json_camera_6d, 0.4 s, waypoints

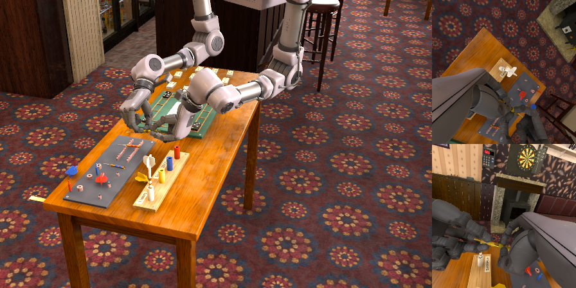R -224 -32 1477, 21 97 10, -64 21 -74, 0, tips 15 36 108, 21 54 110, 5 45 63, -12 43 56, -28 40 51. L -184 -40 1455, -89 12 45, -20 -97 -15, 0, tips 17 -41 124, 21 -53 124, 5 -52 125, -12 -42 56, -28 -40 51. Base. Camera 940, 2 -85 -52
{"right": {"position": [-0.224, -0.032, 1.477], "rotation": [0.743, -0.092, -0.663, -0.636, 0.211, -0.742], "gripper": 0.000, "thumb": [0.015, 0.036, 0.108], "index": [0.021, 0.054, 0.110], "middle": [0.005, 0.045, 0.063], "ring": [-0.012, 0.043, 0.056], "little": [-0.028, 0.040, 0.051]}, "left": {"position": [-0.184, -0.040, 1.455], "rotation": [-0.416, 0.222, -0.882, -0.204, -0.968, -0.147], "gripper": 0.000, "thumb": [0.017, -0.041, 0.124], "index": [0.021, -0.053, 0.124], "middle": [0.005, -0.052, 0.125], "ring": [-0.012, -0.042, 0.056], "little": [-0.028, -0.040, 0.051]}, "base": [0.000, 0.000, 0.000]}

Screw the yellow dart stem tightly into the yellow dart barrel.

{"right": {"position": [-0.224, -0.032, 1.478], "rotation": [0.742, -0.080, -0.666, -0.641, 0.206, -0.739], "gripper": 0.000, "thumb": [0.017, 0.043, 0.105], "index": [0.021, 0.046, 0.105], "middle": [0.005, 0.045, 0.064], "ring": [-0.012, 0.043, 0.056], "little": [-0.028, 0.040, 0.051]}, "left": {"position": [-0.184, -0.043, 1.457], "rotation": [-0.396, -0.433, -0.810, 0.074, -0.894, 0.442], "gripper": 0.000, "thumb": [0.016, -0.050, 0.121], "index": [0.021, -0.049, 0.124], "middle": [0.005, -0.048, 0.123], "ring": [-0.012, -0.042, 0.056], "little": [-0.027, -0.040, 0.051]}, "base": [0.000, 0.000, 0.000]}
